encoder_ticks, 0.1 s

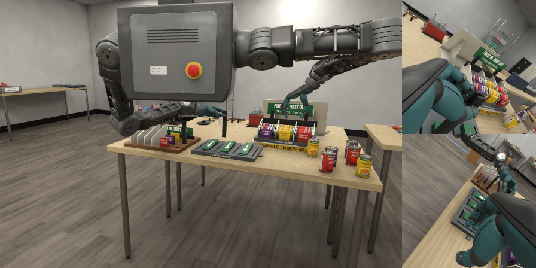R joints 50 98 -63 113 -53 64 102, 372 -398 237, 0 0 -100, 14 99 0, 49, tips 15 15 124, 21 79 126, 4 79 125, -13 79 122. L joints 23 14 -33 87 76 -39 27, 565 -66 191, -17 -94 -31, -98 18 2, 11, tips 15 -34 124, 24 -60 125, 7 -60 125, -10 -42 56. Torso joints 397. Base. Camera -834 -244 431, 95 21 -24, 21 -98 0
2621,3161,1334,3339,1443,2782,3213,49,15,15,124,21,79,126,4,79,125,-13,79,122,2315,2210,1671,3039,2913,1608,2352,11,15,-34,124,24,-60,125,7,-60,125,-10,-42,56,397,0,0,2048

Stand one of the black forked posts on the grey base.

2620,3160,1333,3338,1444,2780,3212,49,15,15,124,21,79,126,4,79,125,-13,79,122,2394,2158,1585,2942,2904,1678,2377,0,17,-48,120,23,-53,123,6,-53,122,-10,-42,57,397,0,0,2048
